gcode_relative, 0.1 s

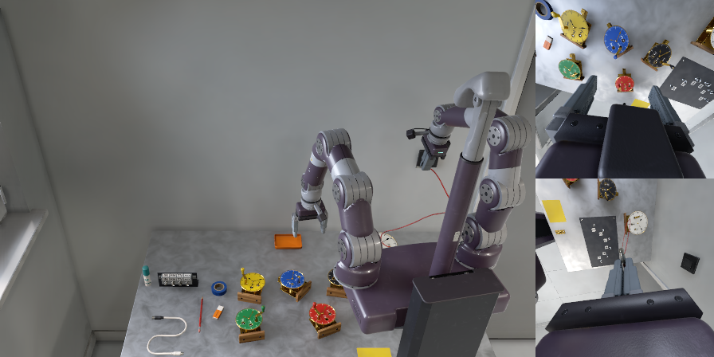R 383 -154 615, 20 3 -98, 98 -6 20, 7. L 438 222 336, 0 0 -100, 0 -100 0, 94. Base. Camera -980 669 1645, 79 -16 -59, -20 -98 1

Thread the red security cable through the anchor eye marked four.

T1 G91 G1 X0.0 Y0.0 Z0.0 A0.0 B0.0 C0.0 S0.3
